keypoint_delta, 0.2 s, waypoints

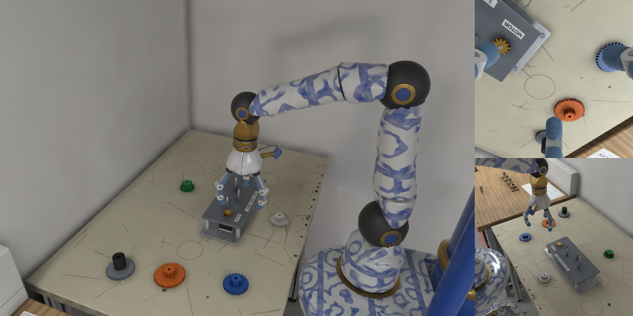R 36 596 788, 1 100 1, -17 1 -99, 95, tips 0 -59 147, 46 27 147, -47 27 147. Base. Camera 785, 2 52 85, 100 -4 0

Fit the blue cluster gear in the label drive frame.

R500537465494501480502499515t500508500i491494500m509494500
